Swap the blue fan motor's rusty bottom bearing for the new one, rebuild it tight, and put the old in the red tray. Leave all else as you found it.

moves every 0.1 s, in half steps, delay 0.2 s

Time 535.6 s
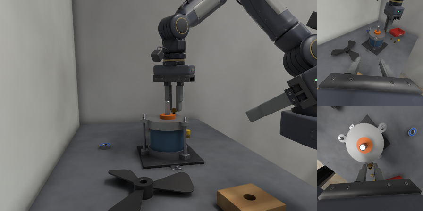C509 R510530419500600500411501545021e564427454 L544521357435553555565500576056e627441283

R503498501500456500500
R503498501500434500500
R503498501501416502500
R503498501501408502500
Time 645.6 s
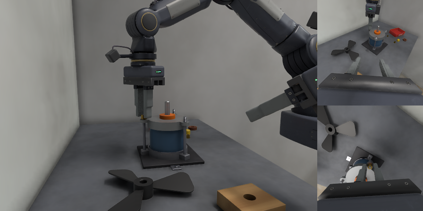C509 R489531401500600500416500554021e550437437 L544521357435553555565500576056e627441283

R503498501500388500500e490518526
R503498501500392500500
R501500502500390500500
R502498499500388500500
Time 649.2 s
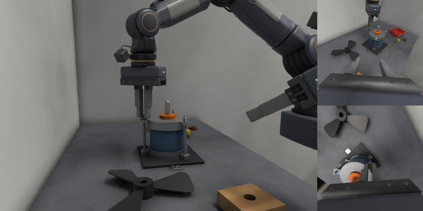C509 R489531400499600500419500559012e550437436 L544521357435553555565500576056e627441283

R503498501500610500500
R503498501500608500500
R503498501500610500500
R503498501500612500500
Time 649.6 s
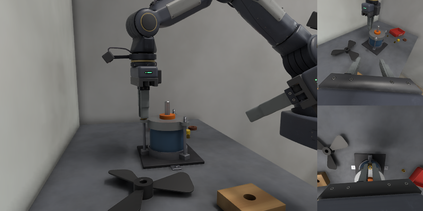C509 R489531401500600500490500599012e552436432 L544521357435553555565500576056e627441283

R503498501500612500500
R503498501500610500500
R503498501500610500500
R503498501500608500500
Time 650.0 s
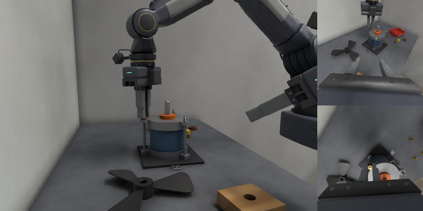C509 R489531401500600501568500573012e554434425 L544521357435553555565500576056e627441283

R502498499500608500500
R502498499500608500500
R502498499500610500500
R502498499500610500500
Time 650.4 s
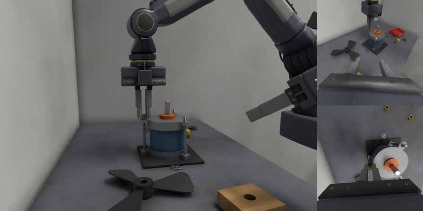C509 R489531401500600500600500499012e555434419 L544521357435553555565500576056e627441283

R502498499500602500500
R502498499500564500500
hold
hold
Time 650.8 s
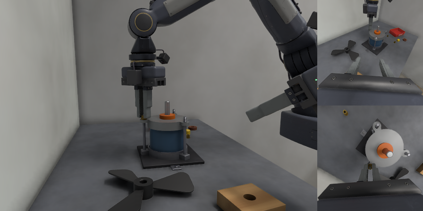C509 R489531401500600500577500436012e557434413 L544521357435553555565500576056e627441283

R502498499500500500500
hold
R502498499500500500513
hold
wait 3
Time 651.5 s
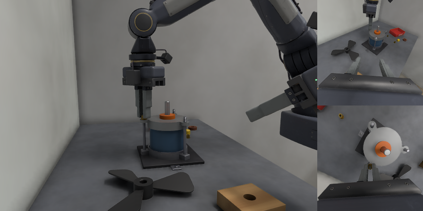C509 R489531401500600500575500434012e557434413 L544521357435553555565500576056e627441283

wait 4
R501498502
R502498504
hold
hold
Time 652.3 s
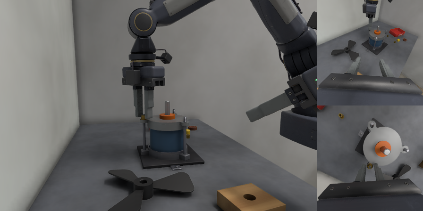C509 R489531400500600500576500435025e557434413 L544521357435553555565500576056e627441283

hold
R503472501500488500500
R503446503500474500500
R511432510500452500500
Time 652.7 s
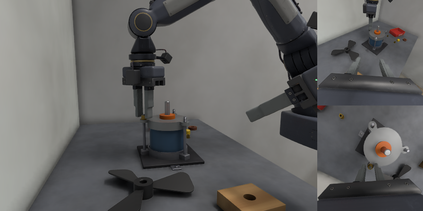C509 R489529401501600500578500437025e557433414 L544521357435553555565500576056e627441283

R520434526500432500500
R538458551500424500500
R556486571500422500500
R566498580500420500500
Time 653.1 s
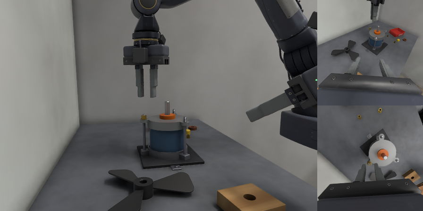C509 R494516407500600500598500478025e564426423 L544521357435553555565500576056e627441283

R566500580500422500500
R565498581499422498500
R565498581499422498500
R565502581502420499500
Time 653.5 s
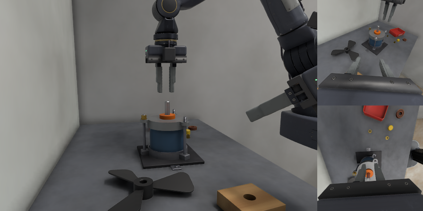C509 R508516424500600500593500537025e574418439 L544521357435553555565500576056e627441283

R562508575502418499500
R553526564500418500500
R543546551500416500500
R525568531502416499500
